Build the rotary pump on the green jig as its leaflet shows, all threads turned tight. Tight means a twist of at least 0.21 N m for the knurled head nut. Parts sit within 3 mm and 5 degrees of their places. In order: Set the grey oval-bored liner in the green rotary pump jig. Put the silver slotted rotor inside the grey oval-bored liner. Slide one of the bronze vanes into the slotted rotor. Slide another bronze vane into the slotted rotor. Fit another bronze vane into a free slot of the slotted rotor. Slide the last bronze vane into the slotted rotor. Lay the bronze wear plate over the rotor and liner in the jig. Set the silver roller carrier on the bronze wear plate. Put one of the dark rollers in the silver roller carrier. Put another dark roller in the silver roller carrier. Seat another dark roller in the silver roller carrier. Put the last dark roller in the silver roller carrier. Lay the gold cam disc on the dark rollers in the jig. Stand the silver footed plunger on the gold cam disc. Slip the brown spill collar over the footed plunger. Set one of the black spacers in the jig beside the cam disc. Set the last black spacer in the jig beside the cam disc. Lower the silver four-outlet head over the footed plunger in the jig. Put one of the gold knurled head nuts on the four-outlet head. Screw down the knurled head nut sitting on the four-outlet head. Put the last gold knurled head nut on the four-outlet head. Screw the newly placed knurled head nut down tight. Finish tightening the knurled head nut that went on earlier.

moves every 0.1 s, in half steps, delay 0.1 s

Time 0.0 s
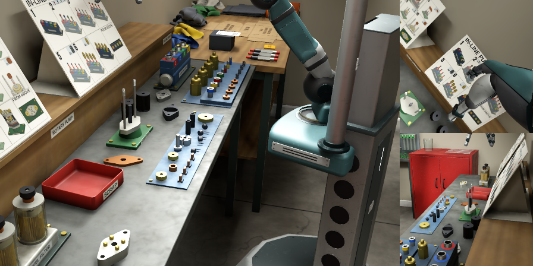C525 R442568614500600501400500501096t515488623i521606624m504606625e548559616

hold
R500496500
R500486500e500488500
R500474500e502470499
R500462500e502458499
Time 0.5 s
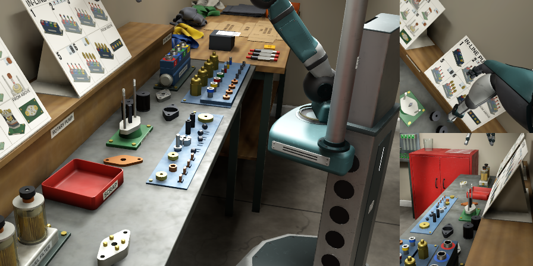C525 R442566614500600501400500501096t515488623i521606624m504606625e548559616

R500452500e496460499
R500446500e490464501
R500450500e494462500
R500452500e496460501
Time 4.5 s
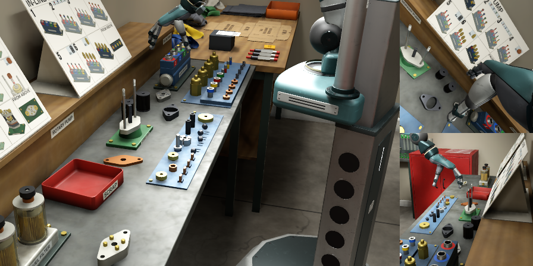C525 R479612642501600508401500514096t515488623i521606624m504606625e578506620

R501610504
R501610502500500500500
R500608500
R500604500
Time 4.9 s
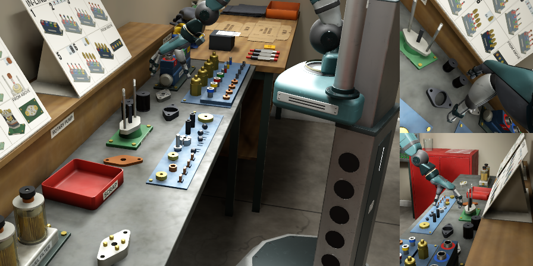C525 R479635642501600508401500514096t515488623i521606624m504606625e563512624

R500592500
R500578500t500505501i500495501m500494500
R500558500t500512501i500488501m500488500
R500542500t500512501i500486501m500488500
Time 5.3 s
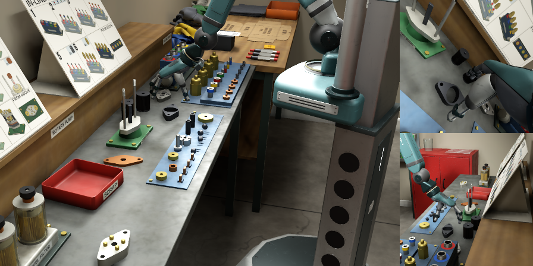C525 R479653642501600508401500514096t515491624i521602625m504603625e548521628

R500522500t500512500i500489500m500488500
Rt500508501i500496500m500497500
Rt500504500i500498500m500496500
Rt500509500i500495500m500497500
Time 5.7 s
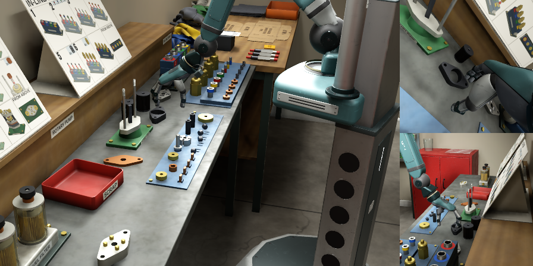C525 R479657642501600508401500514070t515505625i521589626m504591625e543525629

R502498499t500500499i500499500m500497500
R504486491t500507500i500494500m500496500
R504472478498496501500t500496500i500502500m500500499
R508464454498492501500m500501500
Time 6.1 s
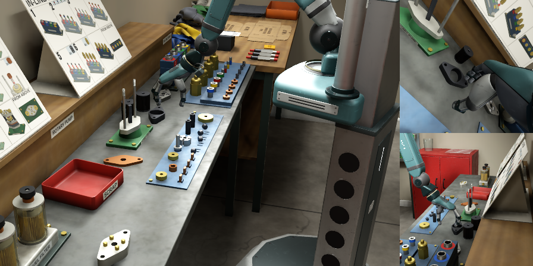C525 R479656641501600508401500513061t515510625i521585626m504587625e544524628

R511466430498488501500
R516470410496486499500
R517476399494484500500
R515480394494482500500
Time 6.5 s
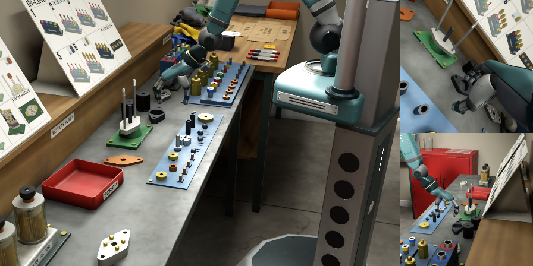C525 R482649626500600505400500504068t515506625i521588626m504589625e551518622

R516484389494480500500
R516486389494480500500
R515486394494480500500
R513486407496484499500
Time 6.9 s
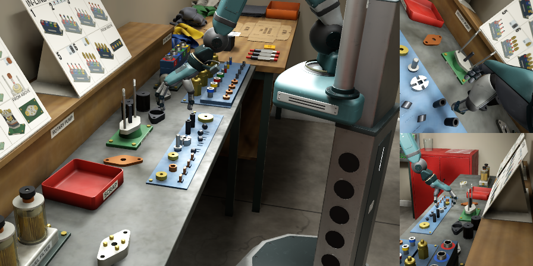C525 R486646604500600502400500490068t515506625i521588626m504589625e555515613

R512488420496486499500
R510492439496490499500
R508494456498492501500
R506496476498496501500
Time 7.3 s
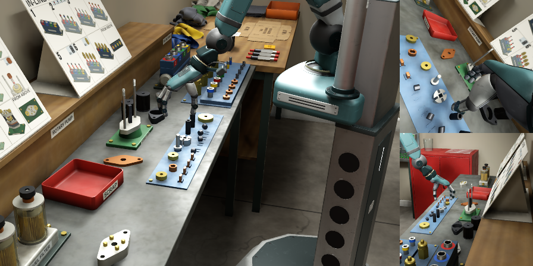C525 R489643590500600500402500481068t515506625i521588626m504589625e558514608

hold
hold
R499500498
hold
hold
